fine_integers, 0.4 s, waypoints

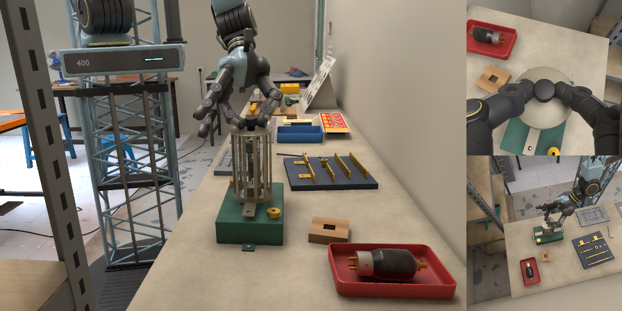R 590 369 228, 74 -2 -67, -2 -100 1, 18, tips 0 -22 175, 30 101 174, 0 20 177, -30 97 176. Base. Camera 1281 264 380, -95 9 -31, 11 99 -5
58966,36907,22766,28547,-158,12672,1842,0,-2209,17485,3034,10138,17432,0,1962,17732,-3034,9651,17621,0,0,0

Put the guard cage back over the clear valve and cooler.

58778,36873,22631,28550,-155,12678,347,0,421,16321,3034,10746,17012,0,-2126,15550,-3034,9642,17627,2,1,1
